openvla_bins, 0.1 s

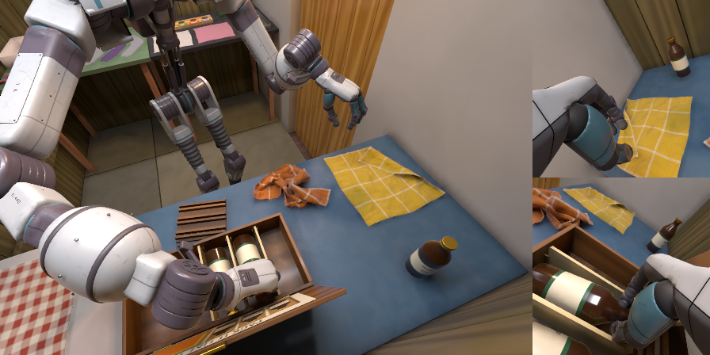R -17 274 604, 7 62 78, 94 -31 16, 11, tips 21 35 153, 23 78 155, 9 55 79. L 248 -177 780, 26 68 68, -84 -19 51, 26, tips 21 -35 153, 30 -81 155, 6 -81 154. Base. Camera 717, -6 -61 -79

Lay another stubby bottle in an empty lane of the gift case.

127 125 125 128 128 128 31 128 125 128 128 132 128 128 128 129 128 128 128 128 128 128 56 128 128 128 128 128 128 128 128 128 128 128 128
